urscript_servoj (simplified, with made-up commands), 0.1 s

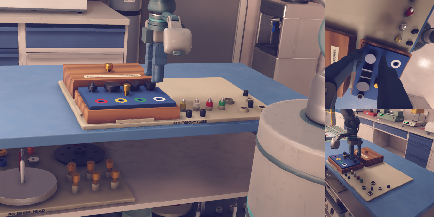R joints -49 36 107 -1 38 -64, 380 399 97, 0 -1 -100, -92 -39 0, 41. Torso joints 236. Base. Camera -906 343 455, 94 2 -33, 5 -100 8
servoj([-0.8548, 0.6198, 1.8658, -0.0130, 0.6548, -1.1116])
rq_move(140)
set_torso([0.236])
set_base([0.000, 0.000, 0.0000])

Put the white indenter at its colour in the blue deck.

servoj([-0.8060, 0.5598, 1.9731, -0.0140, 0.6106, -1.1579])
set_base([0.000, 0.000, 0.0002])
